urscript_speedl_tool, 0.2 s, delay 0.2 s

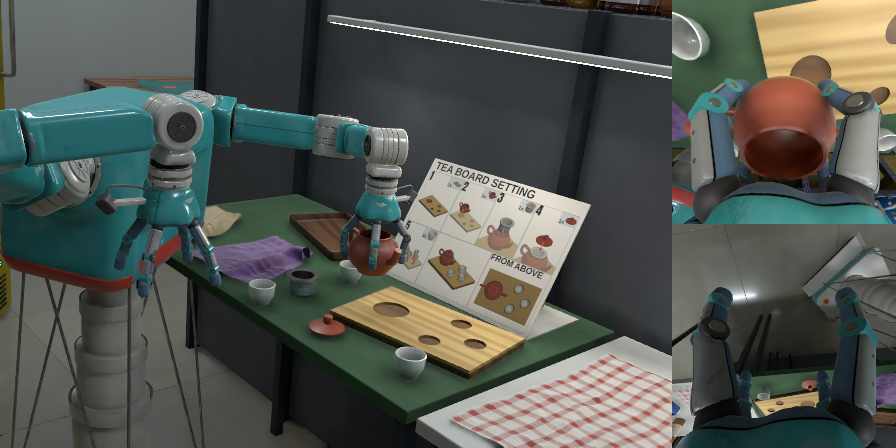R -204 421 1050, 0 100 0, 23 0 97, 126, tips 0 -73 123, 72 0 123, 0 72 123, -72 0 123. L 116 508 1434, -1 100 0, 100 1 -7, 93, tips 0 54 124, 52 0 123, 0 -52 123, -53 0 123. Base. Camera 628, 3 30 95, 100 -9 0

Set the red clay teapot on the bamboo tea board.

speedl(in_tool([0.000, 0.000, 0.000, 0.00, 0.00, 0.00]), a=5) # right
rq_move(0) # right
set_thumb([0.000, 0.000, 0.000]) # right
set_index([0.000, 0.000, 0.000]) # right
set_middle([0.000, 0.000, 0.000]) # right
set_ring([0.000, 0.000, 0.000]) # right
speedl(in_tool([-0.051, 0.010, -0.002, -0.02, -0.03, -0.09]), a=5) # left
rq_move(97) # left
set_thumb([0.000, 0.000, 0.000]) # left
set_index([0.000, 0.005, 0.000]) # left
set_middle([0.000, 0.000, 0.000]) # left
set_ring([0.000, 0.000, 0.000]) # left
set_base([0.000, 0.000, 0.00])
